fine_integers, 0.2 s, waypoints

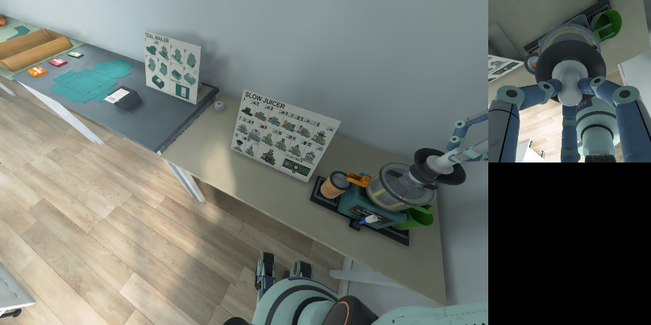R 364 -205 1160, 0 -1 -100, -96 -29 0, 21, tips 0 -19 146, 17 9 146, -15 9 146. Base. Camera 42 226 1462, 52 12 -85, 23 -97 0
36427,-20483,116033,25217,-18653,38,2097,0,-1853,14575,1680,925,14607,-1547,870,14599,0,0,0

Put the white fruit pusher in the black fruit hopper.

36420,-20477,114232,25224,-18652,67,656,0,-790,14075,153,67,13777,6,140,13734,2,4,0
